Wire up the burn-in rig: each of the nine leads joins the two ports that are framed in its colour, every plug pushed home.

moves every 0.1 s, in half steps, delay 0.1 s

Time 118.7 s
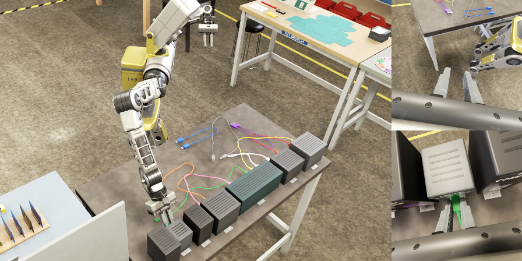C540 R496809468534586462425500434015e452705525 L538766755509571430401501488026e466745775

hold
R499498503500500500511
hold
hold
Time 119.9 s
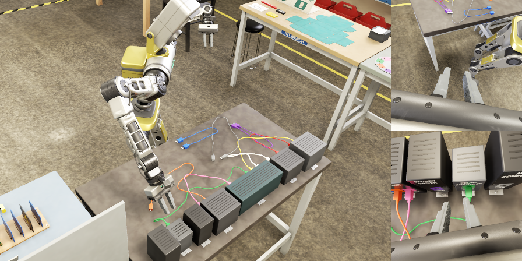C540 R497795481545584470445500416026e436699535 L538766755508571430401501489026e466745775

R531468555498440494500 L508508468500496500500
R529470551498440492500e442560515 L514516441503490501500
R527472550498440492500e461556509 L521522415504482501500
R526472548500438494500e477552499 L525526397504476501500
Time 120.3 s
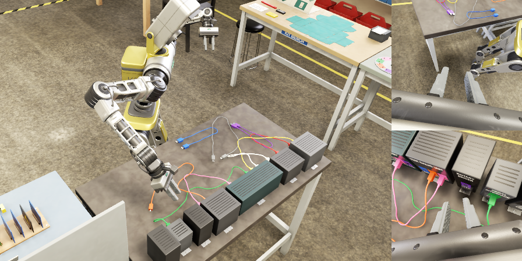C540 R503789491556582488480500402026e424709538 L540769746512572432401500483033e465746774

R526472546500438494500 L526528386505472503500
R525474544502440493500 L529528383507468502500e501496502
R526476546502440493500 L529528383507466502500e519488506
R524474547502438493500 L531528383507464502500e544474511
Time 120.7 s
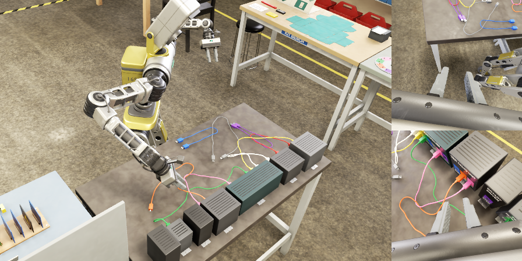C540 R508783501560579515525500403026e421719537 L546775722525575439407500463033e463746774

R524474547504438494500 L530530381505464503500
R526472548504440494500 L529528383505468503500
R527472550504440494500 L525526391503474503500
R528472552505440496500 L523522408503482501500
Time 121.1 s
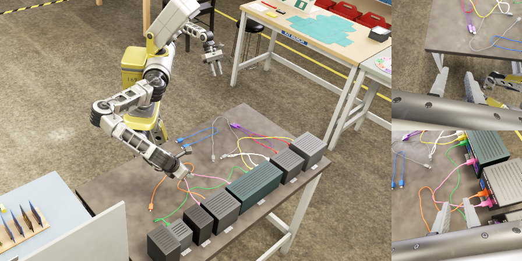C540 R513778511550576542565500424026e427724531 L552781698536579450419500442033e478738776

R528470554505440496500 L517518429500488500500
R529468556505444496500 L511510456500492500500e564470483
R529468558505448496500 L505504482e530484490
R526470553506456498500
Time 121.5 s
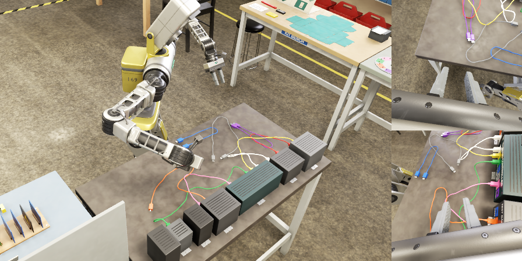C540 R520770524527572564592499462026e442728522 L555784685539579454424500435033e500729773

R523476543504468501500
R516484529502482499500 L500500500
hold
R501498502
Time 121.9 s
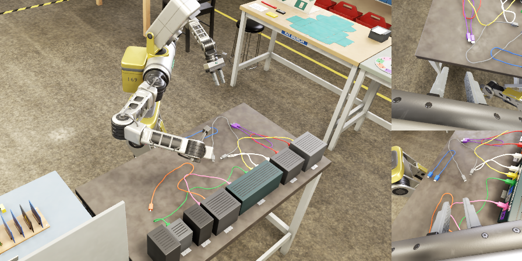C540 R524767531516571568597500477026e448729520 L555784685539579454424500435033e499729773

R500500500
hold
B500500498
B500500493
B500500485
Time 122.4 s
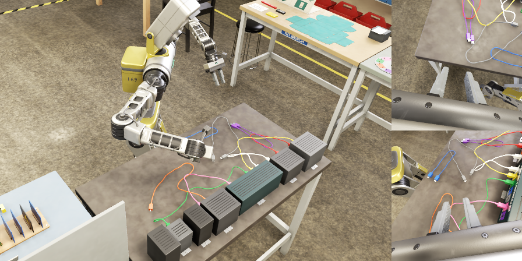C540 R523767530517571568597500476026e447729520 L555784684539579453423500436033e501729773

B500500477
B500500469
R497500499 B500500462
B500500455
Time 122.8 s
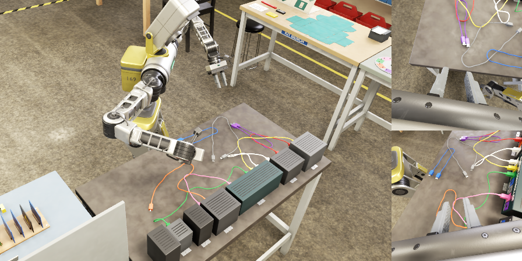C540 R512767525523571567595500468026e436729522 L558784676535579450418500443033e511729769

L499500498 B500500448
B500500442
B500500436
B500500431
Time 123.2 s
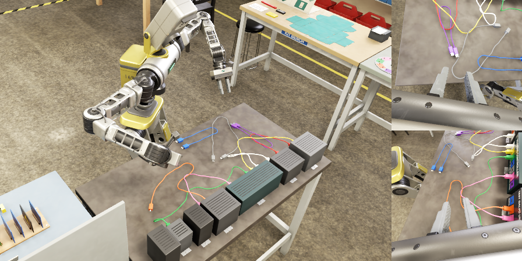C540 R494767519532571563589500454026e421729526 L561784661527579446411500455033e526729762

L502500499 B500500426
R498500501 B500500423
B500500420
B500500418
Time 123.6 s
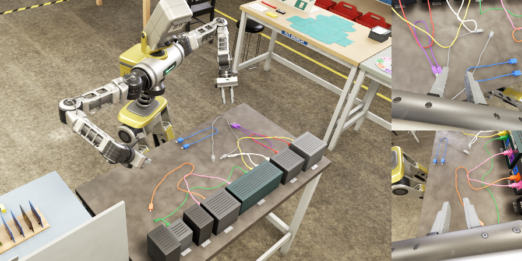C540 R461767515547571553575500434026e389729542 L561784636513579441402500479033e555729740

L498500501500502500500 B500500416
B500500415
L500500500500500500500 B500500415
B500500416
